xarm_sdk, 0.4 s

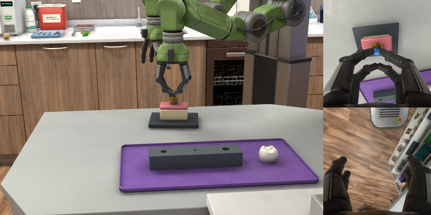R 357 -153 108, 0 0 -100, 0 100 0, 126, tips 18 -74 147, 18 74 147, -18 74 147, -18 -74 147. L 492 237 107, 0 -1 -100, -78 62 0, 10, tips 18 12 146, 18 -14 146, -18 -4 144, -18 7 144. Base. Camera 1073 1292 449, -43 -85 -31, -89 46 -1
right.set_servo_cartesian([357.4, -152.5, 107.5, 180.0, -0.1, 180.0])
right.set_gripper_position(850)
right.move_thumb(18.4, -73.8, 146.7)
right.move_index(18.4, 73.6, 146.7)
right.move_middle(-18.4, 73.6, 146.7)
right.move_ring(-18.4, -73.6, 146.7)
left.set_servo_cartesian([492.4, 236.6, 106.5, -179.9, -0.5, -128.6])
left.set_gripper_position(64)
left.move_thumb(18.4, 11.6, 146.5)
left.move_index(18.4, -14.0, 146.2)
left.move_middle(-18.4, -4.0, 143.6)
left.move_ring(-18.4, 6.7, 143.6)
base.move(0.0, 0.0, 0.0)

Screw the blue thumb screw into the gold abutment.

right.set_servo_cartesian([357.3, -152.4, 107.7, 180.0, -0.2, 180.0])
left.set_servo_cartesian([499.9, 221.6, 105.9, -179.9, -0.2, -184.8])
left.set_gripper_position(0)
left.move_thumb(18.4, -4.2, 139.3)
left.move_index(18.4, 8.9, 135.5)
left.move_middle(-18.4, 11.5, 135.4)
left.move_ring(-18.4, -8.9, 135.9)
base.move(0.1, 0.0, 0.0)
